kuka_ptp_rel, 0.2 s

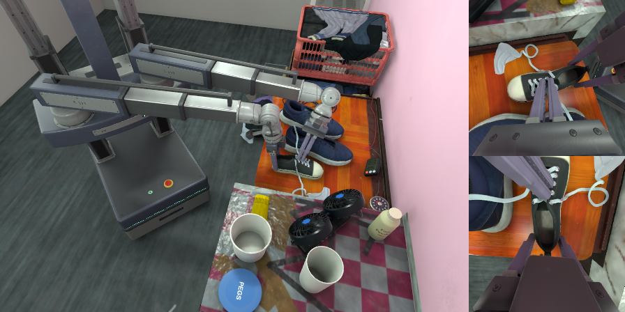R joints -49 177 155 -1 -78 5, 570 414 33, 15 14 -98, 69 -72 0, 49. L joints 40 142 138 34 -100 90, 622 483 70, 22 -53 -82, -81 -57 15, 5. Torso joints 356. Camera 1034 -57 912, -52 31 -80, 53 85 -1

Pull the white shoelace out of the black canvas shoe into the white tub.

R: GRIP(41.3)
L: PTP_REL {A1 0.66, A2 1.1, A3 1.2, A4 1.32, A5 -0.68, A6 -0.45}
L: GRIP(6.4)
